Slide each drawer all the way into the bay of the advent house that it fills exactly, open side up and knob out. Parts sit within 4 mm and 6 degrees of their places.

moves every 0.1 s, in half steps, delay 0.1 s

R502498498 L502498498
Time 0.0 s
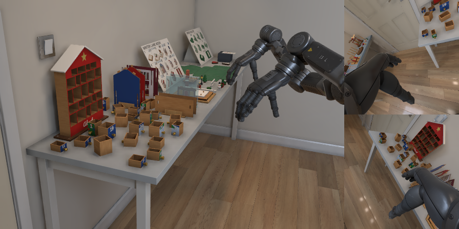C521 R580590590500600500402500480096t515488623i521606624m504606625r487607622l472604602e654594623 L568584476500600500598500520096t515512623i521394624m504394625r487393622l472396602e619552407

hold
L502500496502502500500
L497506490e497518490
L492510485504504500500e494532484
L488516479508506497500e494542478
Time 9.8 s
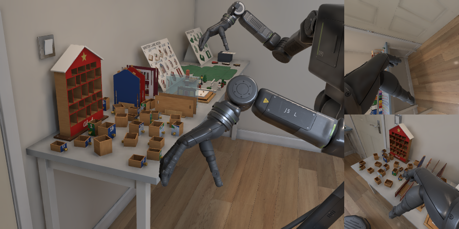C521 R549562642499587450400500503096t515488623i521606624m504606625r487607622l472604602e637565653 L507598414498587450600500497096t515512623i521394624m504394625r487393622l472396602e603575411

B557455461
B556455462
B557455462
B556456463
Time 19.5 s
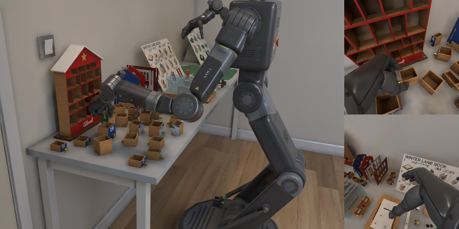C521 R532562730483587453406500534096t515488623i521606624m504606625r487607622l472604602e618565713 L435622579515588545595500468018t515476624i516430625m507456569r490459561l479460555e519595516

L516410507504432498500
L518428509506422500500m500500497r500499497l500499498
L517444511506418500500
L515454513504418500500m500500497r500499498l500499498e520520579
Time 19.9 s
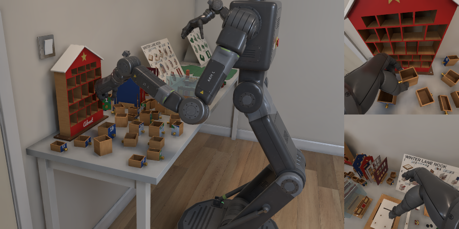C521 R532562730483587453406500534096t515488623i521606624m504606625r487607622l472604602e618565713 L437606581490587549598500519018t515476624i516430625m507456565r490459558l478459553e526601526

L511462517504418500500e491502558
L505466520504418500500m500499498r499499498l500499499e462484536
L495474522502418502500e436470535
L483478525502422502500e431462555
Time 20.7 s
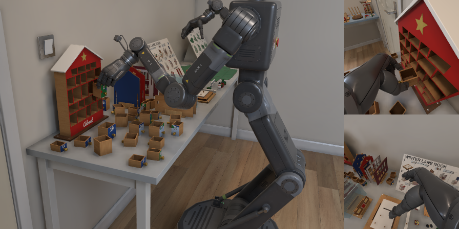C521 R532562730483587453406500534096t515488623i521606624m504606625r487607622l472604602e618565713 L430597589452584525546500589018t515476624i515430625m507455563r489458556l478458551e512593547

hold
hold
hold
hold
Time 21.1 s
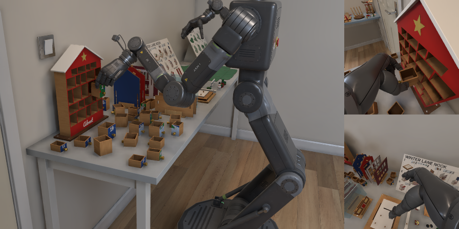C521 R532562730483587453406500534096t515488623i521606624m504606625r487607622l472604602e618565713 L430597589453584525546500589018t515476624i515430625m507455563r489458556l478458551e512593547

hold
L502498500
hold
hold
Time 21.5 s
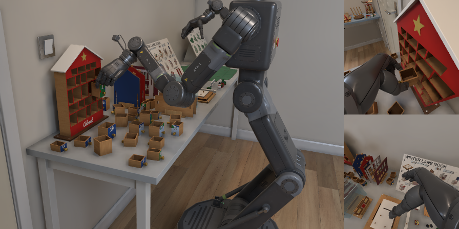C521 R532562730483587453406500534096t515488623i521606624m504606625r487607622l472604602e618565713 L430597589453584525547500589018t515476624i515430625m507455563r489458556l478458551e512593547

hold
L492500502500496502500
L484500503502494504500
L482502501
L484502499500496500500
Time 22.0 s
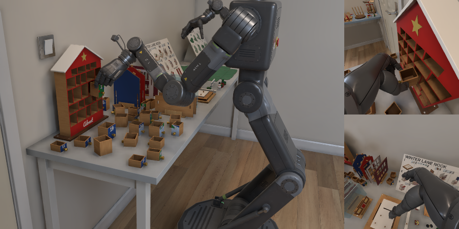C521 R532562730483587453406500534096t515488623i521606624m504606625r487607622l472604602e618565713 L428598590451584524544500590018t515476624i515430625m507455563r489458556l478458551e511592548

L478498509496486492500
L471492521495476486500
L477494517495480488500
hold
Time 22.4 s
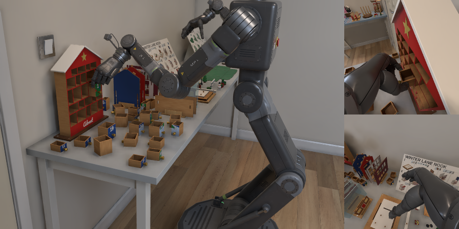C521 R532562730483587453406500534096t515488623i521606624m504606625r487607622l472604602e618565713 L423597592454587517534500594018t515476624i516431625m507455563r489458556l478458551e507587555

hold
hold
hold
L500498498
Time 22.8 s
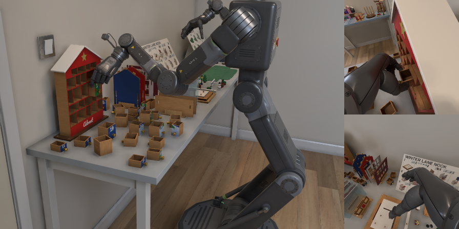C521 R532562730483587453406500534096t515488623i521606624m504606625r487607622l472604602e618565713 L423597593454588515533500594018t515476624i516431625m507455563r489458556l478458551e506585558

L498498500t502485496i501515496r500499500
L488498503t501495499i501505499r500499500
L480498505t500501500i500499500r500501500
L484498503t500501500i501499500r500501500
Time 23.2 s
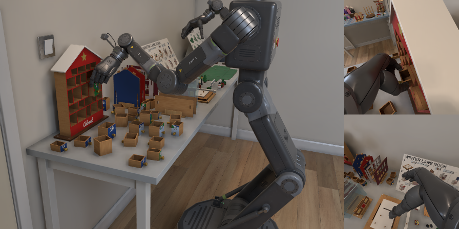C521 R532562730483587453406500534096t515488623i521606624m504606625r487607622l472604602e618565713 L420597593454588515533501594020t515477625i515429626m507455563r490457556l478458551e504584559

Lt500502500i500498500
Lt500502500i500498500
Lt500506500i500495500m500501502r500500501l500501501
L514500493t500510500i500490500m500501505r500502503l500500503
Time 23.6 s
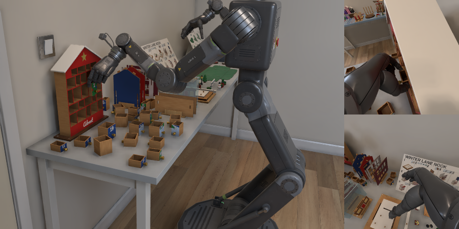C521 R532562730483587453406500534096t515488623i521606624m504606625r487607622l472604602e618565713 L420597594454588515533500594025t515480625i515426626m507455563r490458556l478458551e504583560

L527506483t500514500i500486500m500502507r500501506l500501504
L536522452t500515500i500485500m500501507r500501504
L538536424m500500506l501502504
L517534429r500500502e523534441
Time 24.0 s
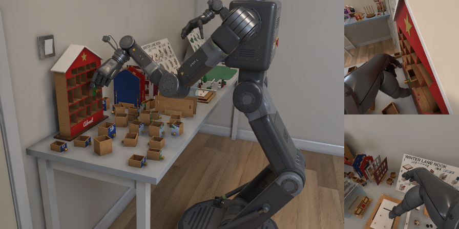C521 R532562730483586453406500534096t515488623i521606624m504606625r487607622l472604602e618565713 L426602585454588515533500594049t515497625i515409626m507457572r490460562l478460556e509590552

L492520458l501501503e502508466
L471506487m500500501r500500502
L464502504r500500502
L467498510r500500502l500500501
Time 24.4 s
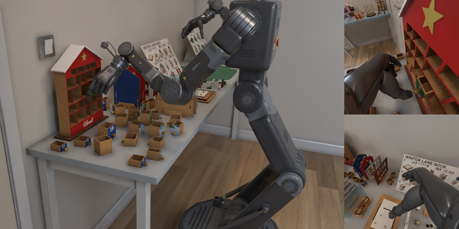C521 R532562730483587453406500534096t515488623i521606624m504606625r487607622l472604602e618565713 L422604581454588516533500594051t515499625i515408626m507457574r490460564l479461559e508590549

L478498507r500500502
L488498501
L500498496
L529500483502500506500
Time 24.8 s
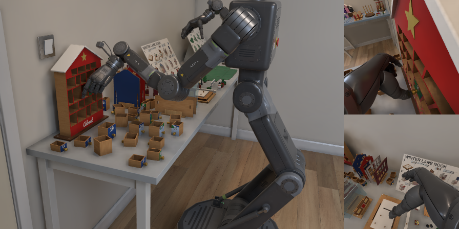C521 R532562730483587453406500534096t515488623i521606624m504606625r487607622l472604602e618565713 L419604582454588516533500594051t515499625i515408626m507457574r490460566l478461559e507588550

L560508467505500514500
L587528438511502529500
L598548417516502543500e630576372
L591570406519504553500e649558355
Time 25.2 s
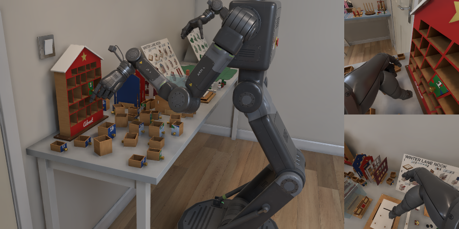C521 R532562730483586453406500534096t515488623i521606624m504606625r487607622l472604602e618565713 L433609572439577521533500594051t515499625i515408626m507457574r490460566l478461559e524601534

L574584418519504553500e643530369
L547584444516504539500
L523572475509504522500
L506546492504502510500
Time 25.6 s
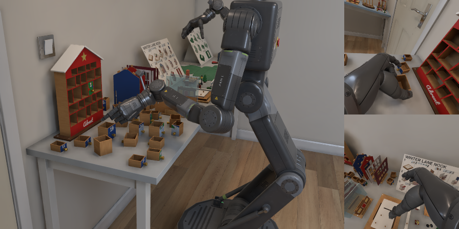C521 R533562730483587453406500534096t515488623i521606624m504606625r487607622l472604602e618565713 L444624560421554531536500593051t515499625i515408626m507457574r490460566l478461560e546605515

L500520498502500502500
hold
hold
hold
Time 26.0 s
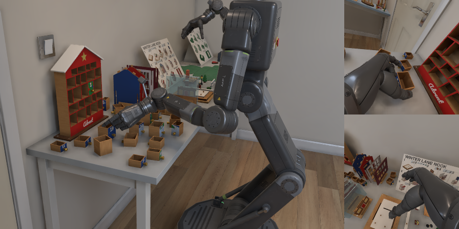C521 R532562730483586453406500534096t515488623i521606624m504606625r487607622l472604602e618565713 L444627560421553531536500593051t515499625i515408626m507457574r490460566l478461560e547605515

hold
hold
L496500500
hold
L496500498
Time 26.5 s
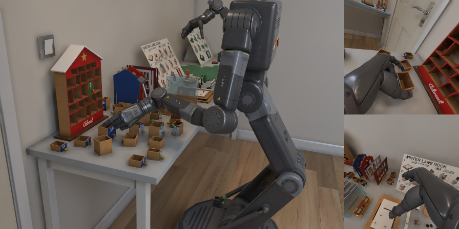C521 R532562730483587453406500534096t515488623i521606624m504606625r487607622l472604602e618565713 L444627560421553531536500593051t515499625i515408626m507457574r490460566l478461560e547605515

hold
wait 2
L500510498t500496500i500504500
L502520498
L502528498t500496500i500504500
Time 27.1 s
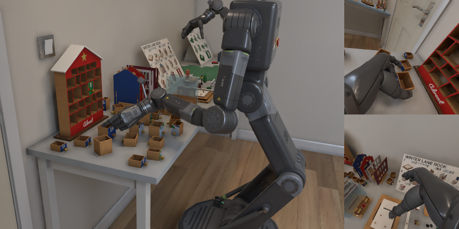C521 R532562730483587453406500534096t515488623i521606624m504606625r487607622l472604602e618565713 L444629560421553531536500593047t515496625i515411626m507457574r490460566l478461560e547605515

L500526498t500496500i500504500
L500520500500498500500t500496500i500504500
L500512500t500496500i500504500
L498506498t500496500i500504500
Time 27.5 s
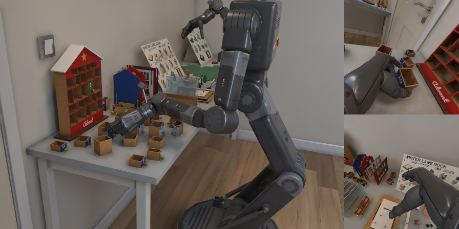C521 R532562730483587453406500534096t515488623i521606624m504606625r487607622l472604602e618565713 L444633560421553530536500593040t515492625i516416626m507457574r490460566l478461560e548606516

L498502498i500504500e494498494
Lt500501500i500505500
Lt500496500i500505500
Lt501485499i501514499m500500497r500500497l501500498
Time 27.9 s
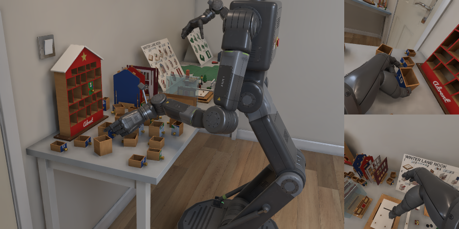C521 R532562730483587453406500534096t515488623i521606624m504606625r487607622l472604602e618565713 L444633560421553530536500593039t515491625i515419626m507457574r490460566l478461560e547605515

L498494500t501474496i502522496
L500464506t501473495i502524495m500500497r500500497l501499497
L501430518500502502500t501472495i502527494m500500497r500500497
L506404550502504504500t502473495m500500497l501500498e485504525
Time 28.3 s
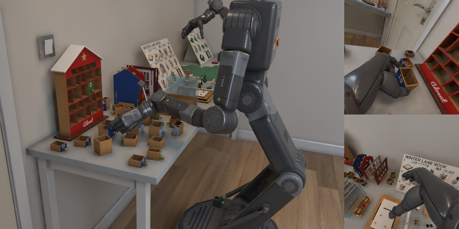C521 R532562730483587453406500534096t515488623i521606624m504606625r487607622l472604602e618565713 L444629561421553530536500593035t515488624i515419626m507457571r490460563l479460557e547605516

L510398583502504504500m500500497r500500497l500500498e475508553
L509402607502504506500m500500497l500500498e464508578
L504412620504504506500m500500497r500499497l500500498e436496577
L488424626504504506500e408480574
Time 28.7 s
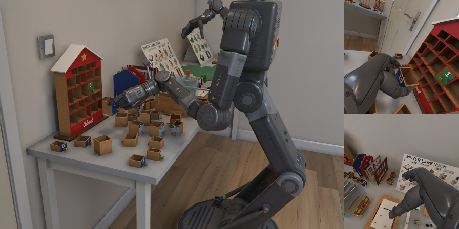C521 R533562730483586453406500534096t515488623i521606624m504606625r487607622l472604602e618565713 L446607582420549534539500592035t515488624i515420625m507457566r490460559l479460554e539606529

L468436617502504504500m500500497r500499498l500499498e412472582
L448458588502504504500e434474575
L441480553e455478554
L459494522m500498499r500499499l500499499
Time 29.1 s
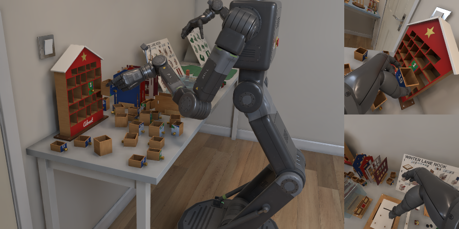C521 R532562730483587453406500534096t515488623i521606624m504606625r487607622l472604602e618565713 L437597601419546536540500591035t515488624i515420625m507457563r490459557l478459552e524601543

hold
hold
Lr499499499
hold
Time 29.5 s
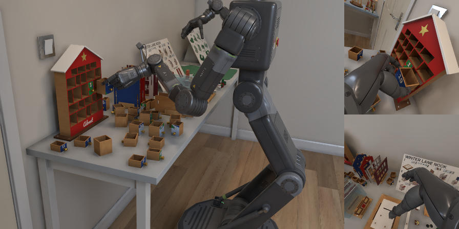C521 R532562730483587453406500534096t515488623i521606624m504606625r487607622l472604602e618565713 L435597602419546536541500591036t515488624i515420625m507455563r490458556l478458551e523600544

hold
hold
L500500496
hold
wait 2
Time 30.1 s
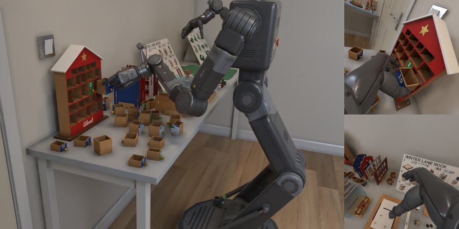C521 R532562730483587453406500534096t515488623i521606624m504606625r487607622l472604602e618565713 L435597602419546536541500591036t515488624i515420625m507455563r489458556l478458551e523600544

L494500502502502504500
L486500505502502506500
L482502501
L482502499
L476498507498492494500t501473495
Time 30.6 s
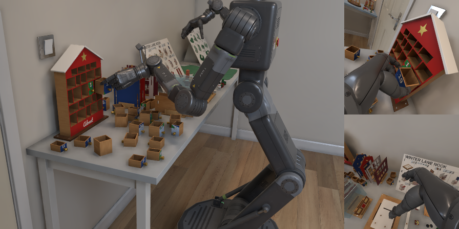C521 R532562730483587453406500534096t515488623i521606624m504606625r487607622l472604602e618565713 L433598602418544537542501591036t515488624i515420625m507455563r489458556l478458551e522600544

L471492517495484486500
L479492515
L492496508498494494500
hold
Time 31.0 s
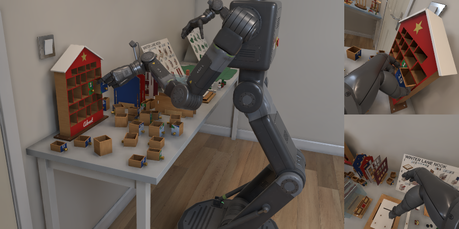C521 R532562730483587453406500534096t515488623i521606624m504606625r487607622l472604602e618565713 L428597605419550530535501594036t515488624i515420625m507455563r489458556l478458551e519597553

hold
L500498498500502500500
L500498498
hold
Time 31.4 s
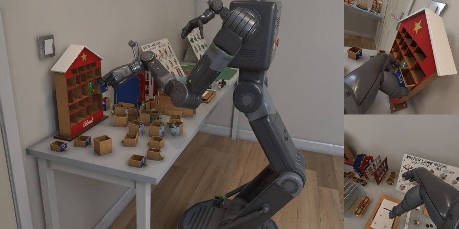C521 R532562730483587453406500534096t515488623i521606624m504606625r487607622l472604602e618565713 L428597605419550530535500594036t515488624i515420625m507455563r489458556l478458551e519596553

L494498500t500486499i501514499
L482498505t499500500i500501500
L478498507t500501500i500499500
Lt500501500i500499500
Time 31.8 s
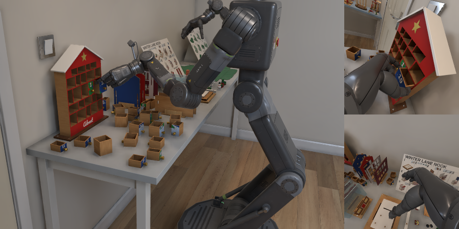C521 R532562730483587453406500534096t515488623i521606624m504606625r487607622l472604602e618565713 L426597606419550530535500594039t514490624i514418626m507455563r489458556l478458551e517595554

Lt500502500i500499500
Lt500503500i500498500
L506500494t501505500i501494500m500501504r500500503l501502502
L518504491t501503500i501495500m500502507r500501504l500501503
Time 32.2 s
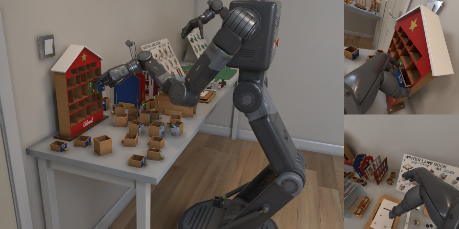C521 R532562730483587453406500534096t515488623i521606624m504606625r487607622l472604602e618565713 L425597606419550530535500594042t514492624i514416626m507455563r490458556l478458551e517595554

L531516471i501497500m500502507r501503504l501502505e518518469
L539536440m500500506r500501505l500501504
L527540429m500500505r500500504l500500503
L505532444r500500504l500500502
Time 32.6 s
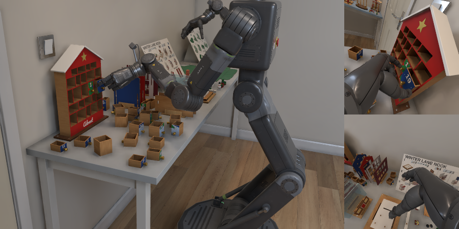C521 R532562730483586453406500534096t515488623i521606624m504606625r487607622l472604602e618565713 L431602598419551530535500594046t515495624i515412626m507457571r490460562l478461557e523600544

L481514473r500500502l501500502
L466506496r500500502
L466500508t500499500
L474500509
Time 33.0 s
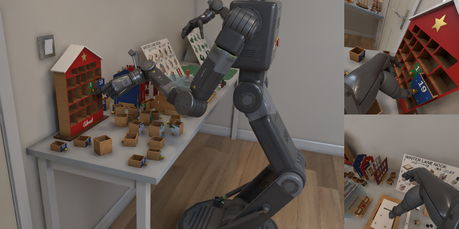C521 R532562730483587453406500534096t515488623i521606624m504606625r487607622l472604602e618565713 L427605594419550530535500594046t515495624i515412626m507457574r490460565l479460559e521599544

L484500503
L490498502
L508498490496504498500
L535502476488512493500e512510457
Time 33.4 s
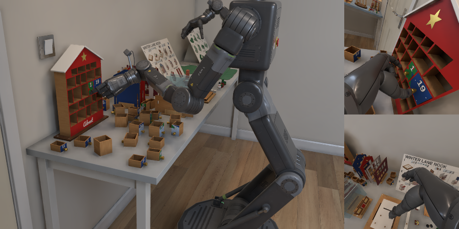C521 R532562730483587453406500534096t515488623i521606624m504606625r487607622l472604602e618565713 L424605595419550530535500594045t515494624i515412626m507457574r490459566l479460559e520599544

L550514450473520483500e518512423
L550528422457530472500e513504399
L537534404446532461500e503490396
L525536395440526455500e488478407
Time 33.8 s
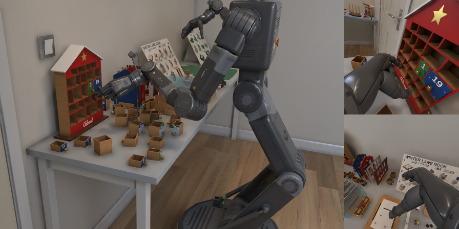C521 R532562730483586453406500534096t515488623i521606624m504606625r487607622l472604602e618565713 L434610584433568529551514585045t515494624i515412626m507457574r490459566l479460559e523599526

L513530397438518451500
L505526398439510447500
L501518402443504445500
L497514406445498441500
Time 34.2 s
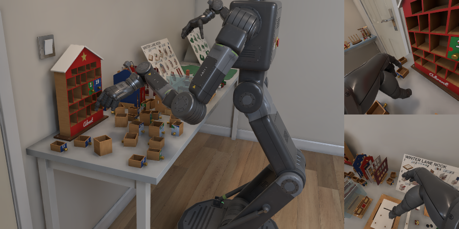C521 R532562730483587453406500534096t515488623i521606624m504606625r487607622l472604602e618565713 L438617562464593500567526569045t515494624i515412626m507457574r490459566l479460559e517593515

L494512410447496439500e446460501
L492510414449494435500e441456511
L492514424455492434500
L489518431459490432500i500501500e454472550
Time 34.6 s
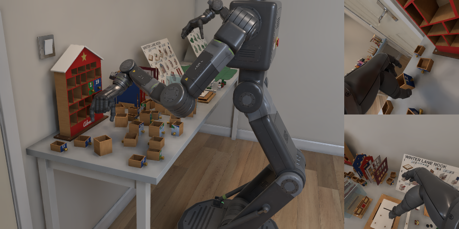C521 R532562730483587453406500534096t515488623i521606624m504606625r487607622l472604602e618565713 L438620542506593464576519563045t515494624i515412626m507457574r490459566l479460559e506585517

L492526450465492438500e469490567
L495538470474494449500e477492569
L499538486484498465500l500501501
L498520494
